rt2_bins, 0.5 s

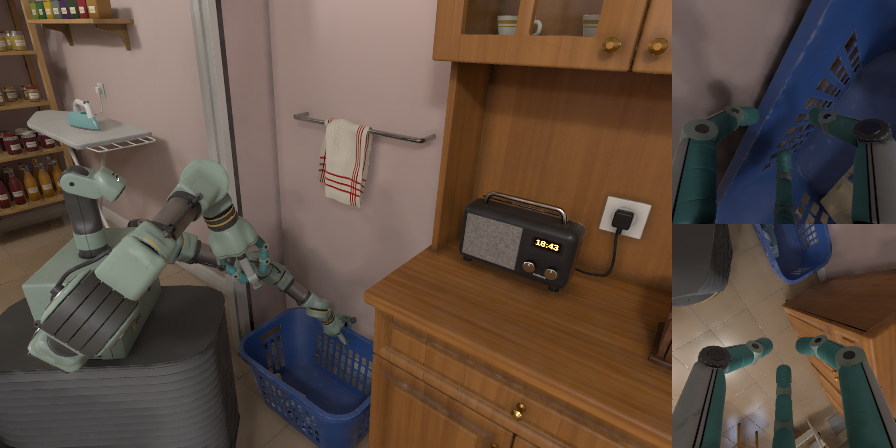R 409 -142 921, 28 19 -94, 95 -22 23, 30, tips 0 -22 146, 20 11 146, -20 11 147. L 649 437 276, 42 36 -83, 29 -92 -25, 59, tips 0 38 146, 33 -19 146, -32 -19 146. Camera 531 -909 1400, 6 90 -43, 100 -7 0

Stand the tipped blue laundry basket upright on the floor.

0 128 128 128 128 128 128 202 128 128 128 128 128 128 128 128 128 128 128 130 128 128 128 149 128 128 128 128 128 128 128 128 128
